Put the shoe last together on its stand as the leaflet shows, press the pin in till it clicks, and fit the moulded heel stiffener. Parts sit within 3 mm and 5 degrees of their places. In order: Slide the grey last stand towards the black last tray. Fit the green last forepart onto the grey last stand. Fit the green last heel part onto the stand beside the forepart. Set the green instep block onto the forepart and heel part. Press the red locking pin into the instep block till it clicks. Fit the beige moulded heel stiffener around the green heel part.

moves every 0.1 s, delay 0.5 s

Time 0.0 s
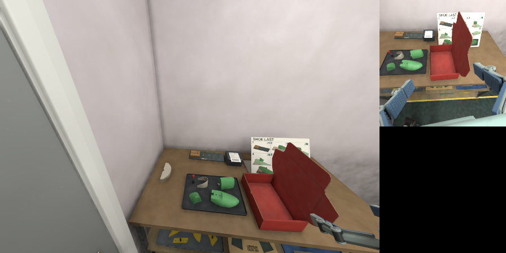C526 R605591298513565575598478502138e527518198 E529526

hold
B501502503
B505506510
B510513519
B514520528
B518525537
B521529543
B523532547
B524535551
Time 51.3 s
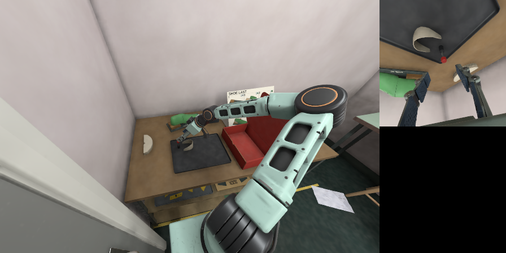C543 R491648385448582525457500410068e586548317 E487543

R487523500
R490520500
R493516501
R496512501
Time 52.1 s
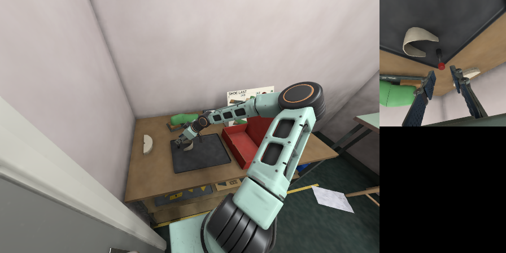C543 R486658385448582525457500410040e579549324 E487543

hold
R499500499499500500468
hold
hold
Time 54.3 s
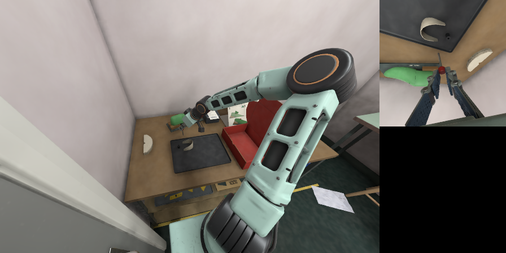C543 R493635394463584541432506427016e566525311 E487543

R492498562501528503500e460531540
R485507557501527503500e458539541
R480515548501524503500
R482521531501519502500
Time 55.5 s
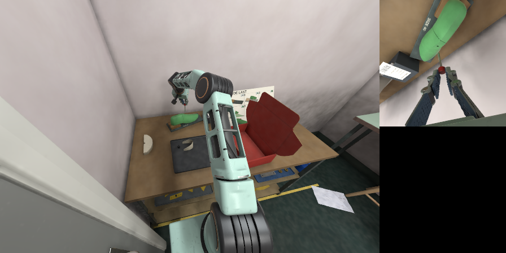C543 R492630454515582555404500527016e520548340 E487543

hold
R500502500
R500504500501500500500
R500505499502500500500
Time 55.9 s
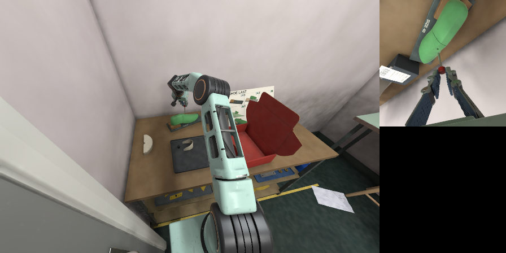C543 R492633454516582555404500527016e519549341 E487543

R499505499
R499505498501500501500
R500505499
R501505500
R500506500
R499506500
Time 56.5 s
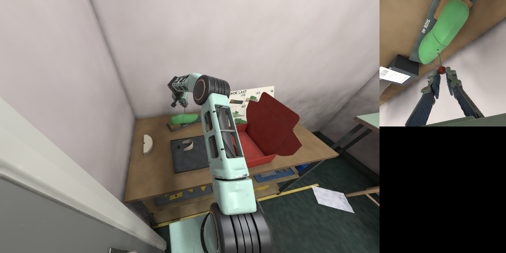C543 R492634454516581556404500527016e519549341 E487543

R500505500
R500505500
R500504500
hold
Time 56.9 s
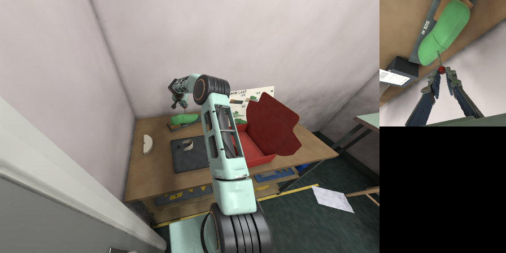C543 R492636454515581557404498527016e519549341 E487543

hold
hold
hold
R500506500
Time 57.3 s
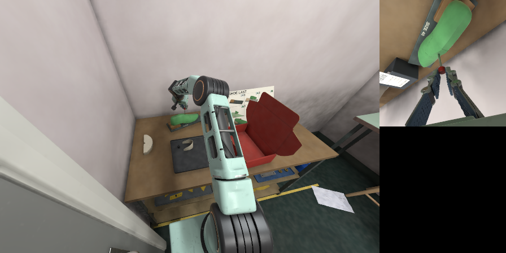C543 R492639454515581557404498527016e518550341 E487543

R501511500
R500514500
R500513500
R500511500
R500508500
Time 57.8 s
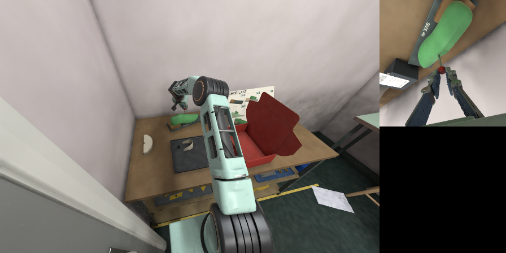C543 R492639454515581557404499527016e518550341 E487543

R500507500
R501507500
R501508500
R500510500
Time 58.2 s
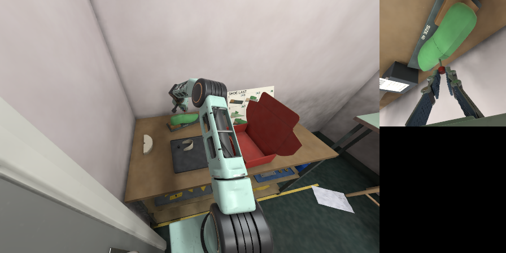C543 R492644454515581557404499527016e517552342 E487543

R500509500
R500510500e502506503
R501512500
R501513500
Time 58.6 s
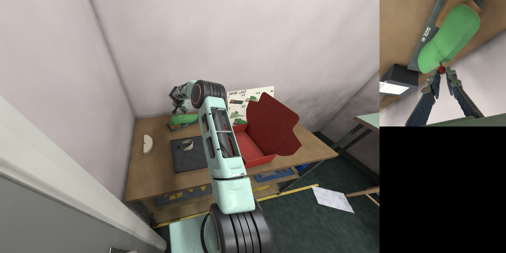C543 R492647454515581557404498527016e517553343 E487543

R501513500
hold
hold
R501507500
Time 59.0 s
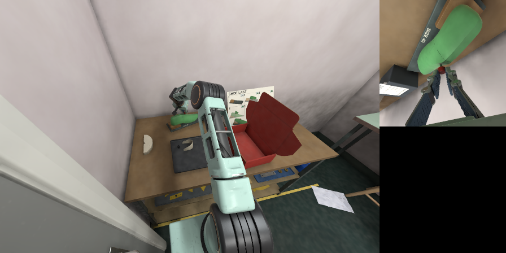C543 R492648454515580558404499527016e517554344 E487543

R501504500
R501501500
R501499500
R501498500
hold
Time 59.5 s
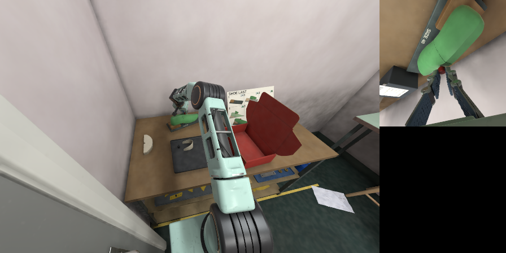C543 R492650454515580558404498527016e517555344 E487543

hold
R500499500500500500517
hold
R500500500
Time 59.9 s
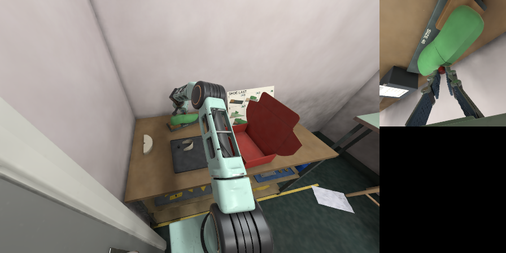C543 R492650454515581557404498527016e517555343 E487543

hold
hold
hold
hold
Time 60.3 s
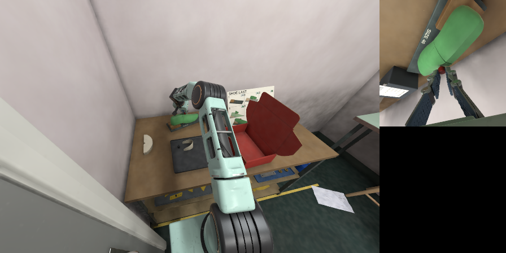C543 R492649454514581557404498527018e517555343 E487543

hold
R500488500500500500540
R500476498500501502540
R501471492498505507540
R502474484496510512540
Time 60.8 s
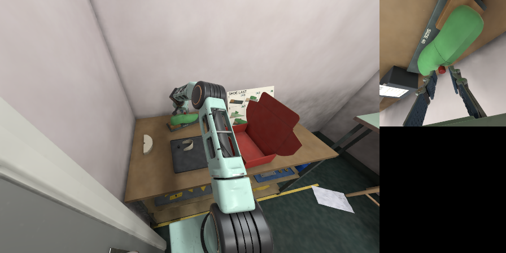C543 R492649454514581557404498527033e517555343 E487543

R505482470494514517536
R506490457491518520500
R509497451487520520500e531476484
R508503451484520518500e531485488
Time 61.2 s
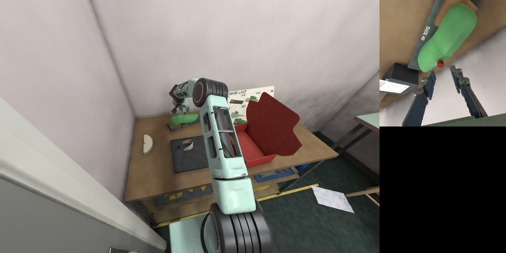C543 R492643453513581557404496529045e518552342 E487543

R508507452482520516500
R507509452480520514500
R507510454478520512500
R507513456476519510500
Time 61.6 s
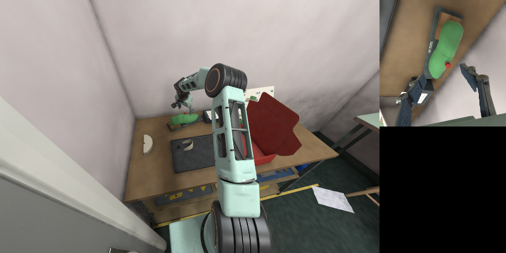C543 R495636438503589546418476551088e527540336 E487543

R506515458475519508500
R505517462474518505500e510519513
R503519470477514503500e506525517
R502521479481511502500e502526517
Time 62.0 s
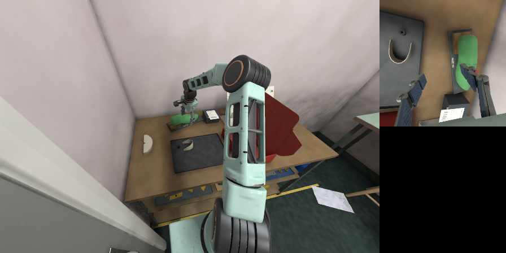C543 R499640417492597522444477580088e538534331 E487543

R500519487487508500500e500521514
R499515492492504500500e499515510
R499509496497501500500
hold
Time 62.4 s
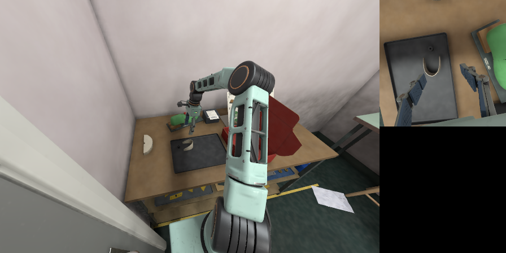C543 R502646400484598490470505595088e544538333 E487543

hold
hold
R501511498500501500500
R502522496
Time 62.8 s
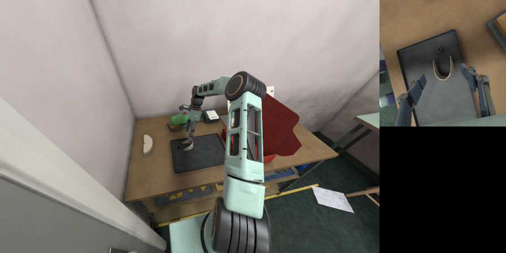C543 R502654394482595476480521596088e544547339 E487543

R502524495
R501521496
R500518496
R499517496
R499514497500501500500
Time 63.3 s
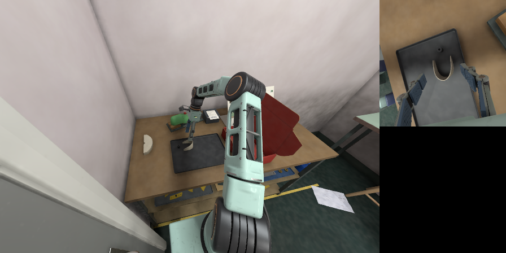C543 R502656394482595476481520596088e544548339 E487543

R499511497
R500507498
R500505499
hold
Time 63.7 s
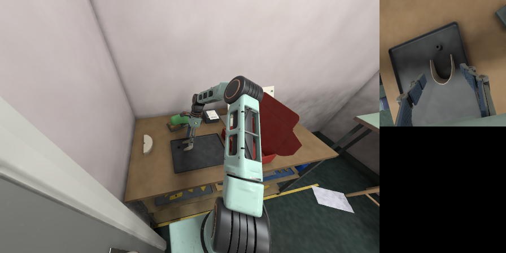C543 R502665392482595476481521596088e544551341 E487543

hold
hold
R500500500500500500473
hold
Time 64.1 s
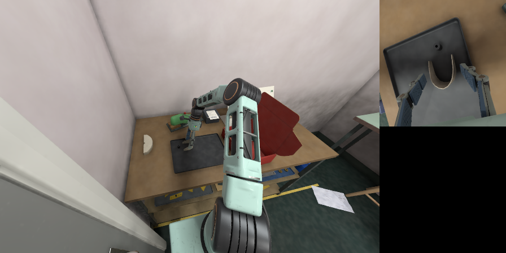C543 R502670391482595476481521596088e544553342 E487543

hold
hold
hold
hold
hold
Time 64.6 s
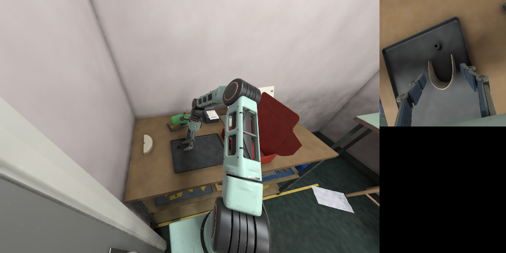C543 R502671391482595476481521596087e544554342 E487543

R500500500500500500497
R500500500500500500497
R500500500500500500497
R500500500500500500497
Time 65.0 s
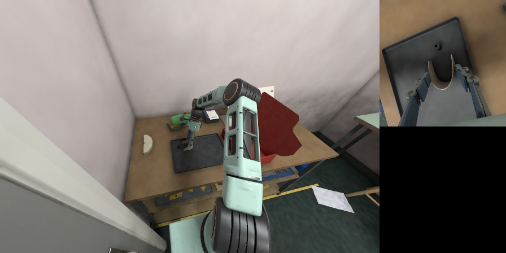C543 R502671391482595476481521596063e544554342 E487543

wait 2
R500487500e503494497
R501475500501499500500e504487493
R503473502504493501500
R504475506507487502500
R507476510510481503500
R509476513512476503500
R511476517513473503500
R511478519513472502500
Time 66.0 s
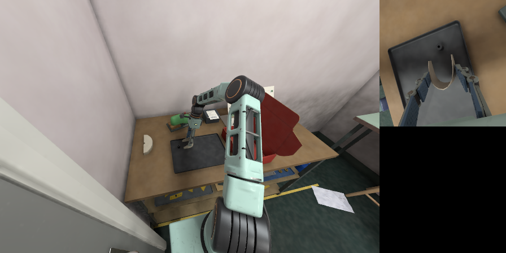C543 R502664391482596477479519596063e545550341 E487543

R511480521513472501500e511496494
R510479523513472500500e510498496
R509481523512472499500e507500498
R508482524511472498500e504502500
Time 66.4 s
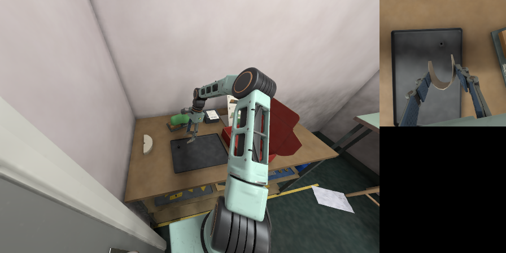C543 R505653396484598487449503586063e548543336 E487543

R506482526511471497500e502503502
R504483526511471496500e500504503
R501483527510471496500
R499484527509471495500
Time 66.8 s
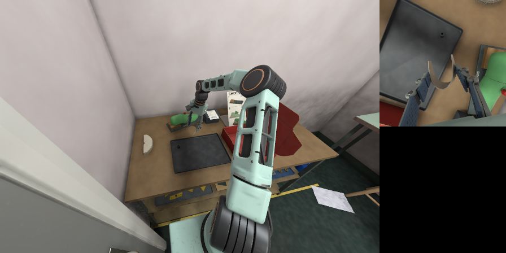C543 R510644405486599498418489556063e553541333 E487543

R496485527509471494500
R493486527509471494500
R489487527509471493500
R486489525508472492500
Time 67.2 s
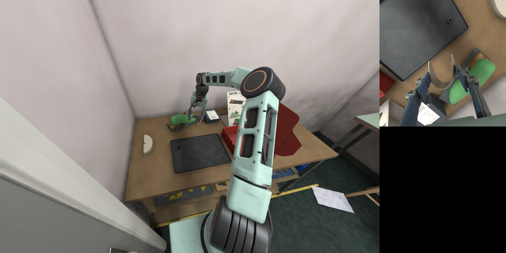C543 R512636417489599508401488512063e554543334 E487543

R481491523507471492500
R478493521506471492500
R475495518506471491500
R472498515505471490500e473515508
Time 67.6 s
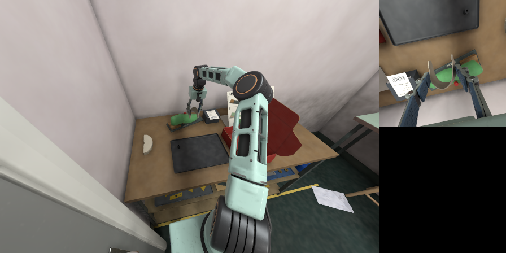C543 R510629429492599515406498467063e550547337 E487543

R470501511504471490500e472515507
R470504508504471490500e473513507
R470506505504471489500
R469508502503471489500
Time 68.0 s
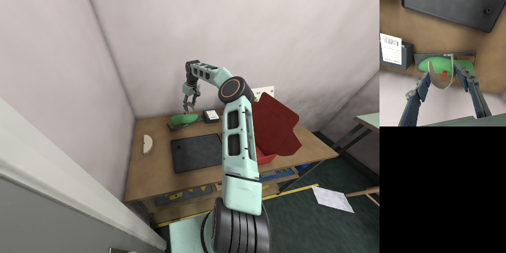C543 R501625439496598521430513430063e540553342 E487543

R470511500501471489500
R472514498501472489500
R475517496500473489500
R479518495500474489500
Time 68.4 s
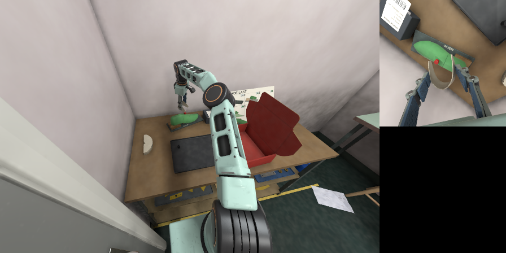C543 R488626443501597526470525408063e528559346 E487543

R485518496500479491500
R491516497499484494500
R494515498499491497500
R496514499500497499500
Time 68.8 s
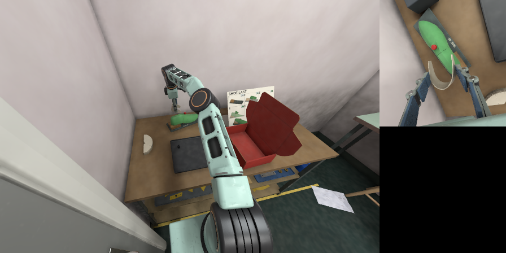C543 R475631442506596528516527405063e516565347 E487543

R498508499
hold
hold
hold
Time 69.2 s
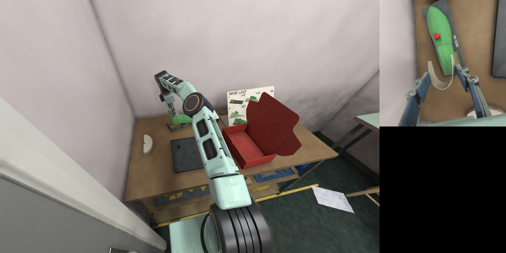C543 R469638441510595528546521414063e510569347 E487543

R497511498501501498500
R494522497502501495500
R495529498502501496500e494514503
R499529499
